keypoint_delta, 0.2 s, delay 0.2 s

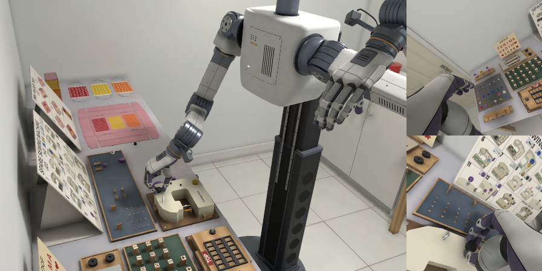R -121 790 1063, 0 100 0, -98 0 -19, 14, tips 16 30 124, 24 59 125, 6 59 125, -10 43 56, -22 42 51. L 291 324 706, 0 100 0, 85 0 53, 96, tips 15 12 123, 21 -106 124, 4 -106 125, -13 -107 122, -28 -104 102. Base. Camera 859, 2 48 88, 100 -4 0

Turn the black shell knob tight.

R501499501483501485513500514t500509498i499495499m500495498r500500500l501499501 L499500500 B500500500
